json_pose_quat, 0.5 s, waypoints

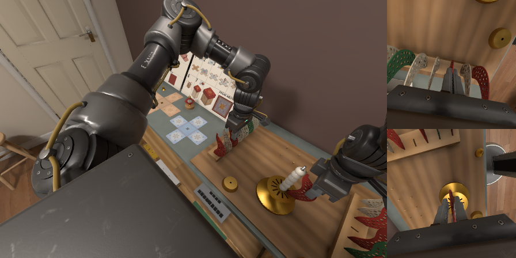R 467 -60 161, 0 0 -100, -100 4 0, 16. L 519 235 115, 0 0 -100, -100 4 0, 1. Base. Camera 106 58 594, 48 50 -72, 72 -69 0
{"right": {"position": [0.467, -0.060, 0.161], "rotation": [0.001, -0.694, 0.720, 0.001], "gripper": 0.016}, "left": {"position": [0.519, 0.235, 0.115], "rotation": [0.001, 0.694, -0.720, 0.001], "gripper": 0.001}, "base": [0.000, 0.000, 0.000]}

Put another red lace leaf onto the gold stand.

{"right": {"position": [0.468, -0.074, 0.212], "rotation": [0.001, -0.694, 0.720, 0.000]}, "left": {"position": [0.519, 0.209, 0.159], "rotation": [0.001, 0.735, -0.678, 0.001], "gripper": 0.000}}
